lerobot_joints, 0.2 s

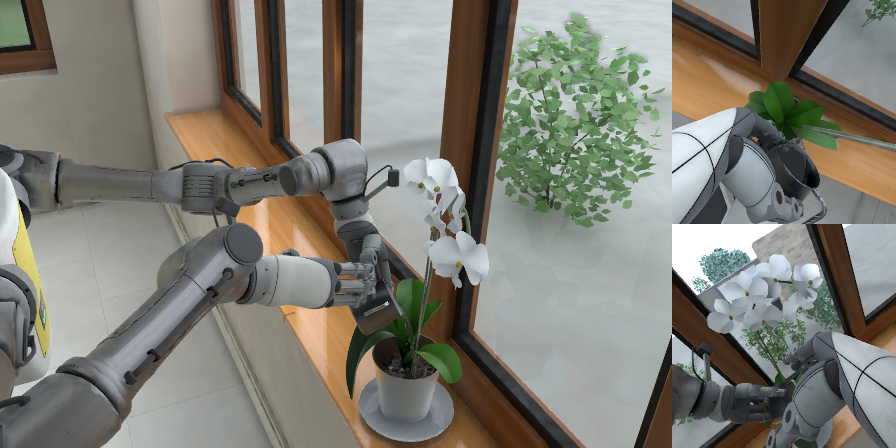R joints -13 107 33 127 -108 41 -55, 535 -295 1081, 54 71 -46, 76 -64 -9, 104, tips 9 -10 133, 25 112 135, 7 113 135, -11 113 131. L joints 83 4 -42 73 69 -93 135, 644 -263 963, -25 -80 -54, -47 -39 79, 66, tips 12 -10 134, 25 -90 135, 7 -93 135, -11 -93 131. Torso joints 567. Camera 231 -1024 1617, 35 79 -51, 91 -41 0
{"right_j1.pos": -13.1, "right_j2.pos": 106.6, "right_j3.pos": 32.6, "right_j4.pos": 127.0, "right_j5.pos": -107.8, "right_j6.pos": 41.2, "right_j7.pos": -55.2, "right_grip.pos": 100, "right_thumb_x.pos": 8.8, "right_thumb_y.pos": -9.9, "right_thumb_z.pos": 133.1, "right_index_x.pos": 24.9, "right_index_y.pos": 112.2, "right_index_z.pos": 134.9, "right_middle_x.pos": 6.5, "right_middle_y.pos": 112.7, "right_middle_z.pos": 135.4, "right_ring_x.pos": -11.4, "right_ring_y.pos": 113.1, "right_ring_z.pos": 131.4, "left_j1.pos": 82.9, "left_j2.pos": 3.7, "left_j3.pos": -41.9, "left_j4.pos": 72.8, "left_j5.pos": 69.1, "left_j6.pos": -92.5, "left_j7.pos": 135.1, "left_grip.pos": 63, "left_thumb_x.pos": 11.9, "left_thumb_y.pos": -9.8, "left_thumb_z.pos": 133.7, "left_index_x.pos": 24.9, "left_index_y.pos": -90.2, "left_index_z.pos": 135.3, "left_middle_x.pos": 6.6, "left_middle_y.pos": -93.4, "left_middle_z.pos": 135.1, "left_ring_x.pos": -11.2, "left_ring_y.pos": -93.3, "left_ring_z.pos": 131.3, "t1.pos": 567.4}

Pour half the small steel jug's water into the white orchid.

{"right_j1.pos": -13.1, "right_j2.pos": 106.6, "right_j3.pos": 32.6, "right_j4.pos": 127.0, "right_j5.pos": -107.8, "right_j6.pos": 41.2, "right_j7.pos": -55.2, "right_grip.pos": 100, "right_thumb_x.pos": 8.8, "right_thumb_y.pos": -9.9, "right_thumb_z.pos": 133.1, "right_index_x.pos": 24.9, "right_index_y.pos": 112.2, "right_index_z.pos": 134.9, "right_middle_x.pos": 6.5, "right_middle_y.pos": 112.7, "right_middle_z.pos": 135.4, "right_ring_x.pos": -11.4, "right_ring_y.pos": 113.0, "right_ring_z.pos": 131.4, "left_j1.pos": 83.3, "left_j2.pos": 3.4, "left_j3.pos": -41.9, "left_j4.pos": 71.6, "left_j5.pos": 69.3, "left_j6.pos": -92.5, "left_j7.pos": 134.5, "left_grip.pos": 49, "left_thumb_x.pos": 13.9, "left_thumb_y.pos": -34.7, "left_thumb_z.pos": 130.7, "left_index_x.pos": 23.9, "left_index_y.pos": -76.2, "left_index_z.pos": 134.3, "left_middle_x.pos": 6.5, "left_middle_y.pos": -84.5, "left_middle_z.pos": 134.1, "left_ring_x.pos": -11.2, "left_ring_y.pos": -89.7, "left_ring_z.pos": 131.2, "t1.pos": 567.4}
